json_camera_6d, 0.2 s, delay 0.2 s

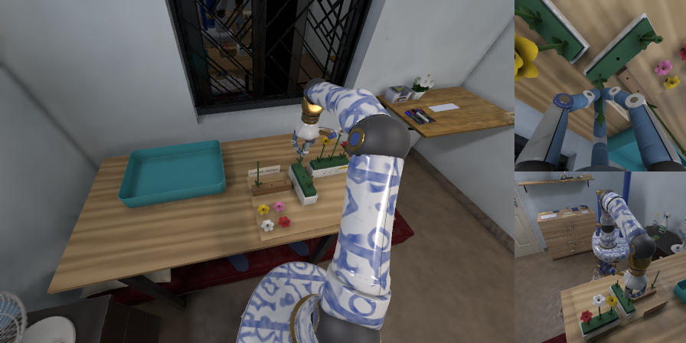R 180 -80 796, -1 66 75, -86 37 -34, 1, tips 0 -8 146, 8 4 146, -8 4 146. Base. Camera 717, 0 -66 -75
{"arm": {"position": [0.180, -0.080, 0.796], "rotation": [0.504, 0.648, -0.572, -0.864, 0.373, -0.338], "gripper": 0.001, "thumb": [0.000, -0.008, 0.146], "index": [0.008, 0.004, 0.146], "middle": [-0.008, 0.004, 0.146]}, "base": [0.000, 0.000, 0.000]}

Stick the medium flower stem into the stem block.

{"arm": {"position": [0.180, -0.072, 0.805], "rotation": [0.504, 0.648, -0.571, -0.864, 0.374, -0.337], "gripper": 0.000, "thumb": [0.000, -0.001, 0.142], "index": [-0.003, -0.001, 0.140], "middle": [0.003, -0.002, 0.140]}, "base": [0.000, 0.000, 0.000]}
